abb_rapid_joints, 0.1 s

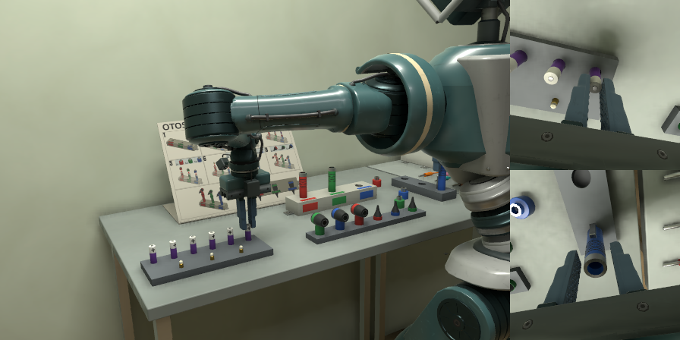R joints 69 68 -74 124 -99 91 -125, 365 -276 898, 0 0 -100, 1 -100 0, 34. L joints 103 81 -120 119 -97 74 -141, 355 370 858, 1 0 -100, 1 -100 0, 13. Torso joints 370. Base. Camera -587 796 1248, 87 -42 -24, -44 -89 -5
T_ROB_R: MoveAbsJ [68.9,68.1,-74.0,124.3,-98.5,91.4,-125.3], vmax, fine, tool0;
T_ROB_R: g_MoveTo 34.4;
T_ROB_L: MoveAbsJ [103.5,81.3,-120.3,119.0,-96.7,73.7,-141.4], vmax, fine, tool0;
T_ROB_L: g_MoveTo 13.0;
Set_torso [370.0];
Set_base [0.0,0.0,0.0];

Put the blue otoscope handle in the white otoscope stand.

T_ROB_R: g_MoveTo 16.5;
T_ROB_L: g_MoveTo 9.4;
Set_base [-0.3,-0.1,0.0];
